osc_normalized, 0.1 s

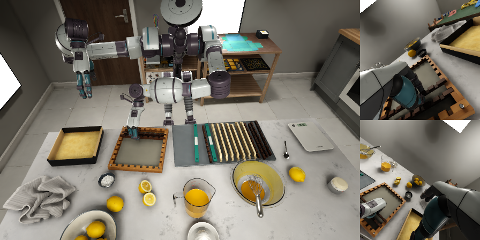R 573 -476 363, 0 -1 -100, 100 0 0, 119, tips 21 -14 152, 30 130 154, 6 130 155. L 617 -310 42, 10 1 -99, -98 16 -10, 6, tips 21 -45 153, 29 -71 154, 5 -72 154. Base. Camera 1414 -140 913, -71 8 -70, 10 99 0

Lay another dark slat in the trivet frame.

[0.000, 0.000, 0.000, 0.000, 0.000, 0.000, -1.00, 0.000, 0.000, 0.000, 0.000, 0.000, 0.000, 0.000, 0.000, 0.000, -0.005, 0.002, -0.015, -0.008, 0.005, 0.002, 1.00, 0.000, 0.000, 0.000, 0.000, 0.000, 0.000, 0.000, 0.000, 0.000, 0.000, 0.000, 0.000]
